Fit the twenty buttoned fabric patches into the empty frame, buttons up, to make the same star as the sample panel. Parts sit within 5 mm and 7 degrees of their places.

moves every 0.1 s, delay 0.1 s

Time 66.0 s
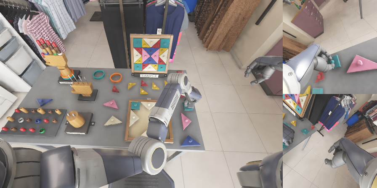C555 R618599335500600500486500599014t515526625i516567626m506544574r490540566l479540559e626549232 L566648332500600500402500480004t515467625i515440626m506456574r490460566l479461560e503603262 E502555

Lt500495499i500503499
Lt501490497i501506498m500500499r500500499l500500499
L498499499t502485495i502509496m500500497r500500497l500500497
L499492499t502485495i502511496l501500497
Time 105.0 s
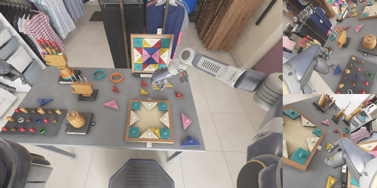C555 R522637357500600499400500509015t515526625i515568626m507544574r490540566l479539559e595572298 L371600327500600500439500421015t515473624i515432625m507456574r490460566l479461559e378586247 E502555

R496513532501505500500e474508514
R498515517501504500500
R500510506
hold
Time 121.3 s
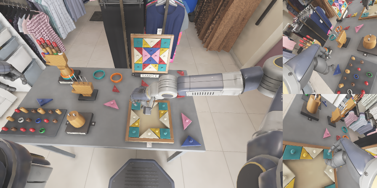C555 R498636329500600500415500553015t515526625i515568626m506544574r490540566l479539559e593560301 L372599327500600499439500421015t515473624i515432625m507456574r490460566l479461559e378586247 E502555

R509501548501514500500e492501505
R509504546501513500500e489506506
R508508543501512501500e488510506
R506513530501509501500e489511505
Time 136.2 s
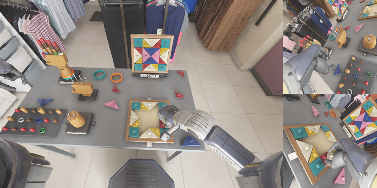C555 R527640304500600500444500583015t515526624i515567625m506543574r490541566l478540559e604613241 L371600327500600500439500421015t515473624i515432625m507456574r490460566l479461559e378586248 E502555

R504494505500472500500
R504495506500472500500
R504496507500473501500
R504496507500473501500
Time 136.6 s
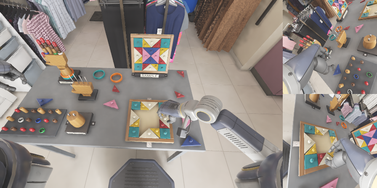C555 R528638306501600500415501553015t515526624i515567625m506543574r490541566l478540559e612602250 L371599327500600500439500421015t515473624i515432625m507456574r490460566l479461559e378586248 E502555

R505497508500473501500
R506498509500473500500
R507498511500473500500
R508498513500474501500
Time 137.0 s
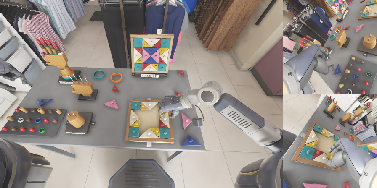C555 R530636311501600500401501514015t515526624i515567625m506543574r490541566l478540559e613596261 L371599327500600500439500421015t515473624i515432625m507456574r490460566l479461559e378586248 E502555

R511498520500481501500
R514499527500491500500
R514500525500507500500
R512500520500520500500e504499493
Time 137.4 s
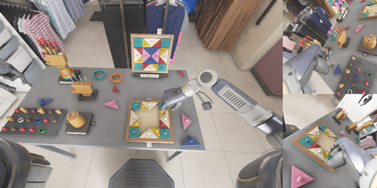C555 R535636321500600500400500493015t515526624i515567625m506543574r490541566l478540559e611594268 L371599327500600499439500421015t515473624i515432625m507456574r490460566l479461559e378586247 E502555

R509500515500526500500e506500488
R508500512501528500500
R507499511501528500500
R506499510500527500500
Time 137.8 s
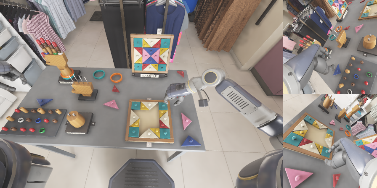C555 R539636328500600500405500533015t515526624i515567625m506543574r490541566l478540559e613595262 L371599327500600500439500421015t515473624i515432625m507456574r490460566l479461559e378586248 E502555

R506500509500527500500
R506500509500528500500
R506499509500528500500e499504496
R507499509500528500500
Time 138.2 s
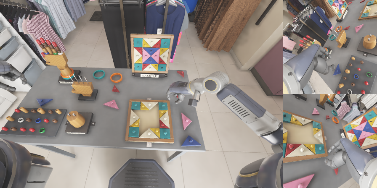C555 R542636333500600500427500568015t515526624i515567625m506543574r490541566l478540559e613597259 L371599327500600499439500421015t515473624i515432625m507456574r490460566l479461559e378586248 E502555

R508500509500528499500
R508500509500527500500
R509500509501527500500
R510499510501527500500
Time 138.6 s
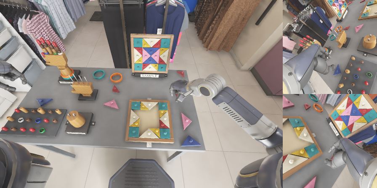C555 R545636337500600500461500592015t515526624i515567625m506543574r490541566l478540559e610602259 L371599327500600499439500421015t515473624i515432625m507456574r490460566l479461559e378586248 E502555

R511499513500527500500
R514501515500527500500e489505514
R518504520500523499500
R521507523500518499500
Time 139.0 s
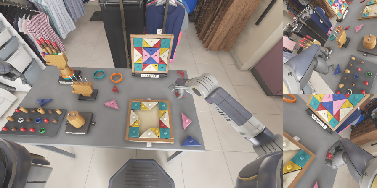C555 R551636343500600500501500600015t515526624i515567625m506543574r490540566l478540559e605605264 L371600327500600500439500421015t515473624i515432625m507456574r490460566l479461559e378586248 E502555

R516512518
R509516509500501500500
R504510502
R501503499501499500500
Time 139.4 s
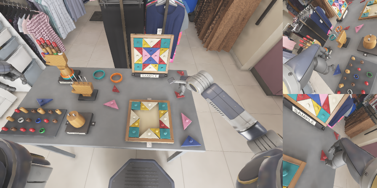C555 R556642350500600499512501599015t515526624i515567625m506543574r490540566l478540559e604606265 L371600327500600499439500421015t515473624i515432625m507456574r490460566l479461559e378586247 E502555

R500500499
hold
R501500499
R501505499
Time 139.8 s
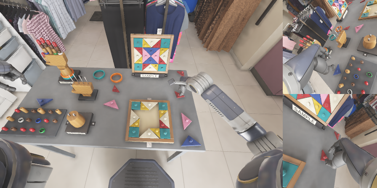C555 R556642350500600500512500599015t515526624i515567625m506543574r490541566l478540559e604606264 L371600327500600500439500421015t515473624i515432625m507456574r490460566l479461559e378586247 E502555

R500511499
R500512499
R501511499t500504500i500496500
R501507499t500505500i500495500
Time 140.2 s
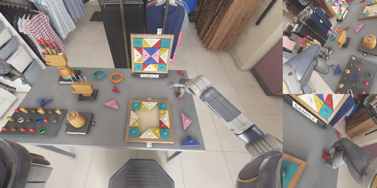C555 R556647350500600500512500599014t515527624i515567626m506543574r490540566l478540559e602608263 L371600327500600500439500421015t515473624i515432625m507456574r490460566l479461559e378586248 E502555

Rt500505500i500494500
R501500499t500504500i500494500
Rt500504500i501494500
Rt500504500i500498500
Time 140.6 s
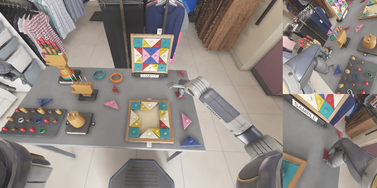C555 R556648350500600500512500599006t515532624i515561626m506543574r490540566l478540559e602609262 L371600327500600500439500421015t515473624i515432625m507456574r490460566l479461559e378586248 E502555

Rt501502499i501496498
Rt501506498i502491497m500500498r500500498l501500499
Rt501508497i502490496m500500497r500500497l501500497
R500499499t500506498i501493498m500500497
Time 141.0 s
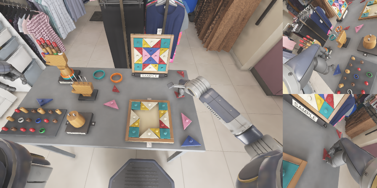C555 R556648350500600500512500599003t515533624i516558625m506543572r490541564l479540558e602609262 L371600327500600500439500421015t515473624i515432625m507456574r490460566l479461559e378586248 E502555

R500491499t500507498m500500497r500500497e504494504
R500482499500499500500t500504499i500497499m500500497r500500497l500500498
R497476497500492500500m500500497l500500498
R492474493500485500500m500500497r500501498l500501498
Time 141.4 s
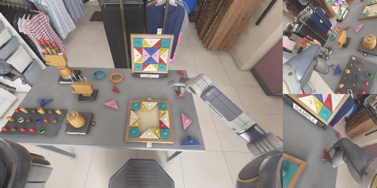C555 R555642350501600500506500600003t515533624i516558625m506544569r490540561l479540555e604606264 L371600327500600499439500421015t515473624i515432625m507456574r490460566l479461559e378586247 E502555

R485480488500479501500
R478488485500475501500e509489500
R475494483500474500500e508490501
R474497482500474500500e505492501
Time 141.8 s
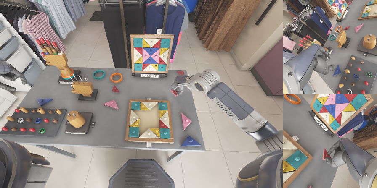C555 R546635344500600500471500596004t515533624i516558625m506544567r490541560l479541554e608601264 L371599327500600500439500421015t515473624i515432625m507456574r490460566l479461559e378586248 E502555

R474499482500474501500e504493502
R474500482500474501500e503492505
R475500483500474500500t501505499i501495499
R475500482500474500500t501504499i501496499
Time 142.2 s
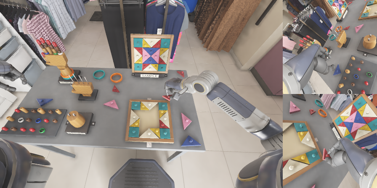C555 R534635336500600500436500577003t515533624i516558625m506544567r490541560l479541554e610597266 L371600327500600500439500421015t515473624i515432625m507456574r490460566l479461559e378586248 E502555

R475500482500474500500
R474501483500474501500i500496499
R476505484499475501500t500504499
R480509485500477500500
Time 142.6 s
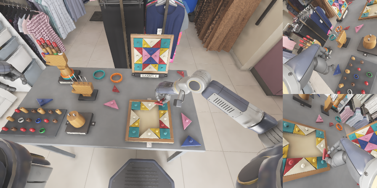C555 R523637329500600500411500546004t516533624i516558625m506544567r490541560l479541554e608596272 L371600327500600500439500421015t515473624i515432625m507456574r490460566l479461559e378586248 E502555

R488513490500485500500
R496515496
R500509499500499500500e500502499
Re501498501
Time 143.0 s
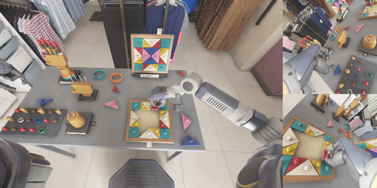C555 R520642327500600500406500534004t515533624i516558625m506544567r490541560l479541554e606597273 L371600327500600500439500421015t515473624i515432625m507456574r490460566l479461559e378586247 E502555

R501500499
R501500499
hold
hold
R501499500500499501500
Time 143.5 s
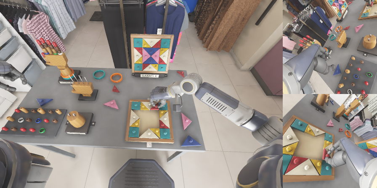C555 R520642327500600500406500534004t515533624i516558625m506544567r490541560l479541554e606597273 L371600327500600500439500421015t515473624i515432625m507456574r490460566l479461559e378586247 E502555

R500500500
R500504500500499500500
R500508499
R501508500
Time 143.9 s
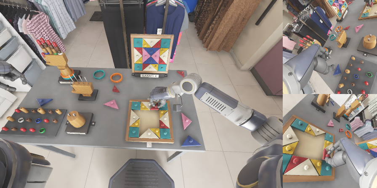C555 R519644327500600500405500532004t515533624i516558625m506544567r490541560l479541554e605598273 L371600327500600500439500421015t515473624i515432625m507456574r490460566l479461559e378586247 E502555

R502506501
hold
R501501501t500503499i501497499
Rt500501500i500499500
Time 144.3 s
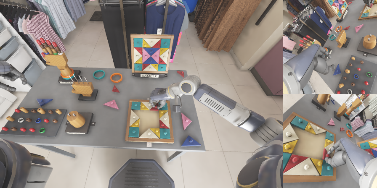C555 R520646328500600500405500532004t515533624i516558625m506544567r490541560l479541554e605599273 L371600327500600500439500421015t515473624i515432625m507456574r490460566l479461559e378586247 E502555

Rt500499500i500501500
R501500499t500498500i499502500
Rt500497500i499503500
Rt500496500i499504500
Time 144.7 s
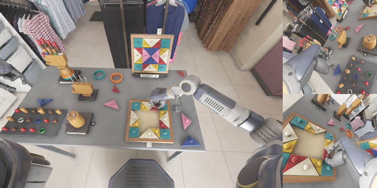C555 R520646328500600500405500532007t515531624i516560625m506544567r490541560l479541554e605599273 L371600327500600500439500421015t515473624i515432625m507456574r490460566l479461559e378586247 E502555

Rt500498500i500505500m500500502r500500502l500499501
Rt500499500i500504500m500501503l500499503
Rm500501504r499500503l500498503
R501498499t500498500i500503500m500501503l501499503
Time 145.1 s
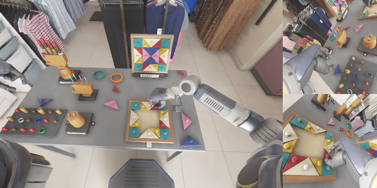C555 R520646328500600500405500532012t515528624i515565625m506544570r490541562l479539556e605599273 L371600327500600500439500421015t515473624i515432625m507456574r490460566l479461559e378586247 E502555

R501491499r500500502l500500502
R502483500500501500500m500500502r500500502l500500502
R509479507500505500500r500500502
R519480516500509500500m500500502e508489500
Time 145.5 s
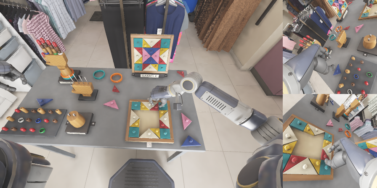C555 R521640330500600500406500535014t515527624i516567625m507544572r490541565l478539559e606596274 L371600327500600500439500421015t515473624i515432625m507456574r490460566l479461559e378586247 E502555

R530487523500512500500m500500501r500499501e509491496
R537494529500515500500m500499501r500499501e508494494
R539498532500515500500m500499501e506495495
R538499534501515500500e504495498
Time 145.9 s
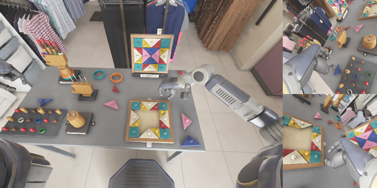C555 R536636342500600499416500554014t515527624i516567625m507544574r490540566l478539559e609593272 L371600327500600500439500421015t515473624i515432625m507456574r490460566l479461559e378586247 E502555

R536499535501515500500e502496502
R535500536500515500500e499495507
R532499538500515500500e496494512
R529499540501515500500e494492515
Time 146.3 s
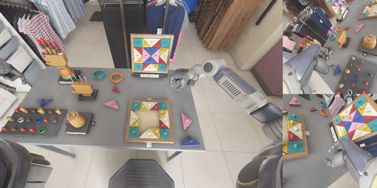C555 R551636359500600499430500572014t515527624i516567625m507543574r490540566l478539559e609591274 L371600327500600500439500421015t515473624i515432625m507456574r490460566l479461559e378586247 E502555

R526500542501515500500
R525500543501515499500
R522500544500515499500
R520500545501515500500
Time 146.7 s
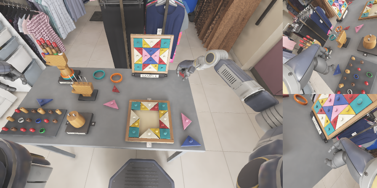C555 R562637378500600499449501586014t515527624i516567625m507543574r490540566l478539559e604587284 L371600327500600500439500421015t515473624i515432625m507456574r490460566l479461559e378586247 E502555

R519504544501515500500e478488528
R517508539501514499500
R512512527501510499500
R507514514501507499500
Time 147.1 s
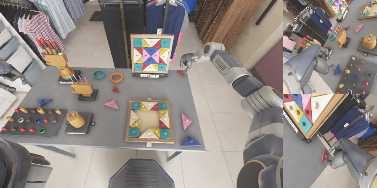C555 R569640394500600499467500594014t515527624i516567625m507543574r490540566l478539559e594583294 L371600327500600499439500421015t515473624i515432625m507456574r490460566l479461559e378586247 E502555

R503509505
R501503500501501500500
hold
hold
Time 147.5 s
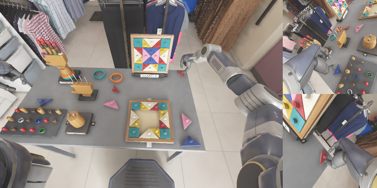C555 R570642396500600500470500595014t515527624i516567625m507543574r490540566l478539559e593584295 L371600327500600500439500421015t515473624i515432625m507456574r490460566l479461559e378586247 E502555

R500506499
R500512499
R500513499
R501510499t500503500i500496500
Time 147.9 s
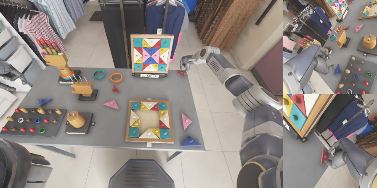C555 R570647396500600500470500595014t515527624i516567625m507543574r490540566l478539559e591586295 L371600327500600499439500421015t515473624i515432625m507456574r490460566l479461559e378586247 E502555

R500505499t500504500
R500502499i500495500
Rt500504500i500495500
Rt500504500i500495500
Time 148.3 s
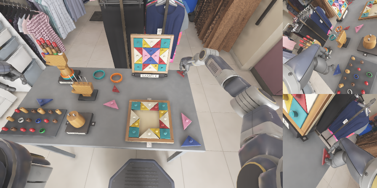C555 R570648396500600500470500595008t515530624i516562626m507543574r490540566l478539559e591587296 L371600327500600500439500421015t515473624i515432625m507456574r490460566l479461559e378586247 E502555

Ri500495500
Rt500504500
Rt500502499i500496499
Rt500507498i501492497m500500498r500500498l501501499
R501500499t501507498m500500497r500500497l501500497
R501491498m500500497
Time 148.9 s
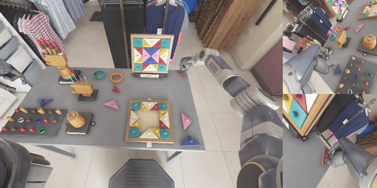C555 R570648397500600500470500595005t515532624i516559626m507544573r490540565l479539559e590587296 L371600327500600500439500421015t515473624i515432625m507456574r490460566l479461559e378586247 E502555

R500481497m500500497r500500497l500500497
R496473492t500508498i501493498m500500497r500500497
R491472484t501509497i502492497m500500497l500501498e518490492
R483480472500499500500t501511497i502490497m500500497r500500497l501501498e522495486
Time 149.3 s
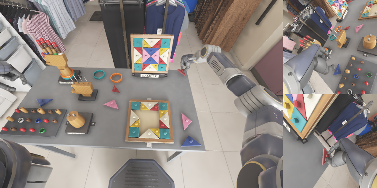C555 R568640394500600500470500595003t515533624i516557625m507544569r490540561l479539555e596583293 L371600327500600499439500421015t515473624i515432625m507456574r490460566l479461559e378586247 E502555

R475489461500498500500e522503480
R472496456m500500497r500501497l500501498e519506479
R471498455499498501500e515507480
R470500455i501489496m500500497l500501498e511508483
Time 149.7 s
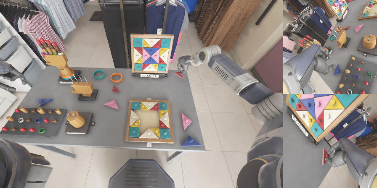C555 R558635378500600501468499595003t515533624i517557625m507544566r490540558l479541553e605585283 L371600327500600500439500421015t515473624i515432625m507456574r490460566l479461559e378586247 E502555

R469500457500498500500e508508486
R467500458500498500500m500501498r500501499l500501499e504508490
R466499459499498500500
R464499460
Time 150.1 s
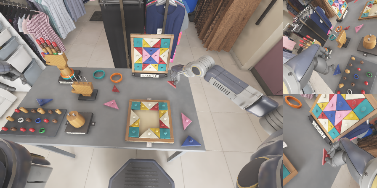C555 R543635359500600501465499594003t515533624i516557625m507544563r490541557l478542551e608589278 L371599327500600499439500421015t515473624i515432625m507456574r490460566l479461559e378586247 E502555

R463500462500498500500r499501499
R461500464
R460500466499498500500e486507511
R459500467499498500500e483506515
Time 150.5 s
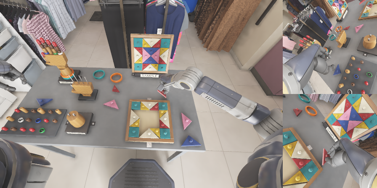C555 R526635343500600501463500593003t515533624i516557625m507545563r490542556l478542551e603594280 L371599327500600499439500421015t515473624i515432625m507456574r490460566l479461559e378586248 E502555

R458499468e478508517
R458500469500498500500e474509518
R458501470e471508519
R462504472499498501500e470509516
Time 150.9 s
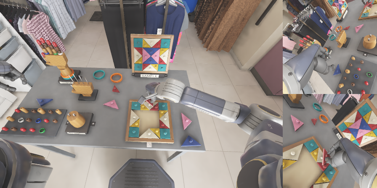C555 R507636329501600500461500592003t515533624i516557625m507545563r490542556l478542551e592597288 L371600327500600499439500421015t515473624i515432625m507456574r490460566l479461559e378586247 E502555

R468508476e473509512
R481513485
R494515494
R501510498
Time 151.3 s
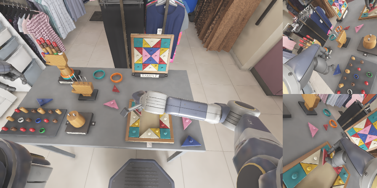C555 R496640321500600499459500591003t515533624i516557625m507545563r490542556l478542551e585601290 L372600327500600499439500420015t515473624i515432625m507456574r490460566l479461559e379586248 E502555

R502503500501500500500
hold
hold
R501500500500501500500
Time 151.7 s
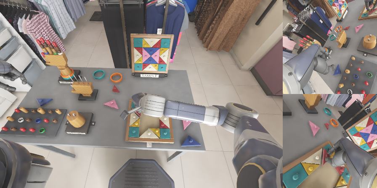C555 R496642321500600500459500591003t515533624i516557625m507545563r490542556l478542551e585602290 L372599327500600500439500421015t515473624i515432625m507456574r490460566l479461559e378586248 E502555

R501502500500502500500
R501505500
R501507499
R500507499
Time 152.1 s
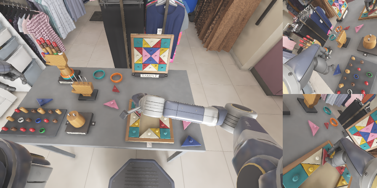C555 R496643321500600500461500592003t515533624i516557625m507545563r490542556l478542551e585603289 L372599327500600500439500421015t515473624i515432625m507456574r490460566l479461559e378586248 E502555

R499505500
R498503501
R497501501t501508498i501492498
R498500500t500503499i500497499
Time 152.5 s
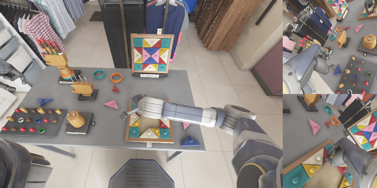C555 R495646322500600500461500592003t515533624i516557625m507545563r490542556l478542551e584603289 L372599327500600500439500421015t515473624i515432625m507456574r490460566l479461559e378586248 E502555

R500500499t500499500i500501500
Rt500498500i500502500
R501500499t500497500i499503500
Rt500496500i499504500
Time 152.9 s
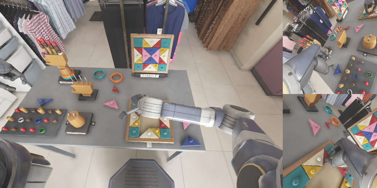C555 R494646322500600500461500592006t515531624i516559625m507545563r490542556l478542551e583603289 L372599327500600500439500421015t515473624i515432625m507456574r490460566l479461559e378586248 E502555

Rt500496500i499507500m500498503r500500503l501498502
Rt500499500m500497505r500499504l500499503
Rm500499507r500498507l501498505
R501498499t500499500i500504500l500499503
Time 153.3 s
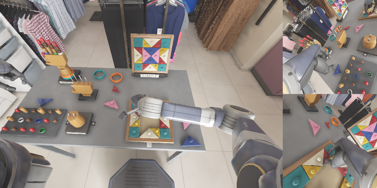C555 R494646322500600500461500592011t515528624i515565625m507542567r490541559l478541553e583603289 L372599327500600500439500421015t515473624i515432625m507456574r490460566l479461559e378586248 E502555

R501492499i500504500m500500504r500500504l501498503
R499484500500501500500i500502500m499500502r500500502l501499503e497492508
R491479503500503500500i500499500m499500502r500500502
R480479507500504500500i500499500m500500502r500500502
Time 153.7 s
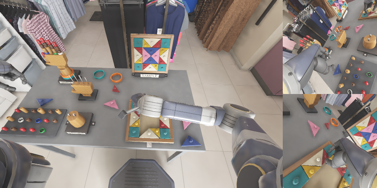C555 R494641322500600500462500593014t515527624i515569625m506543571r490540564l479539558e581601292 L372600327500600500439500421015t515473624i515432625m507456574r490460566l479461559e378586248 E502555

R468486511500506500500l500500501
R460493514500507500500m500501502e454491521
R456497516501507500500e451489518
R456500517501508500500e450490512
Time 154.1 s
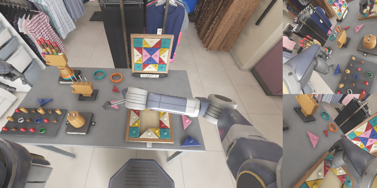C555 R479636328500600500471501596014t515527624i515568625m506543574r490540566l479539559e562597301 L372600327500600499439500421015t515473624i515432625m507456574r490460566l479461559e379586247 E502555

R458505516501508501500e452491507
R462509514501507501500
R475512509501505501500
R488513505500503501500
